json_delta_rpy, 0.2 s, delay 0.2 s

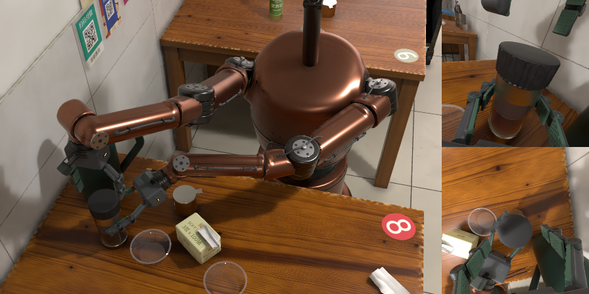R 758 -473 970, 1 0 -100, 1 -100 0, 110. L 760 -474 843, 70 -65 -30, -68 -73 0, 77. Camera 1529 129 2045, -67 -21 -71, -27 96 -3

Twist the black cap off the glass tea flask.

{"right": {"position": {"x": -0.2, "y": 1.0, "z": -30.7}, "rotation": {"roll": -0.4, "pitch": 0.3, "yaw": 0.5}, "grip": 0.75}, "left": {"grip": 0.49}}
